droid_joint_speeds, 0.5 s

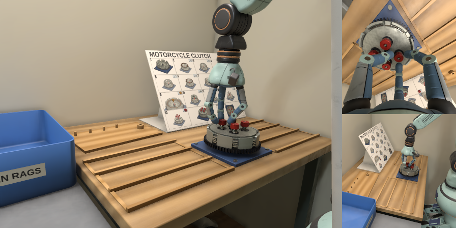R joints -8 -6 130 -2 45 -20, 300 46 91, 0 1 -100, 87 49 0, 28, tips 0 -22 146, 19 11 147, -19 11 146. Torso joints 166. Base. Camera -197 486 258, 85 -47 -24, -48 -88 4

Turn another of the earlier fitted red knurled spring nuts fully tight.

[0.00, 0.01, 0.00, 0.00, -0.01, 0.05, 0.84, 0.000, 0.008, 0.002, -0.010, -0.003, 0.000, 0.006, -0.004, 0.002, 0.000, 0.000, 0.000, 0.000]
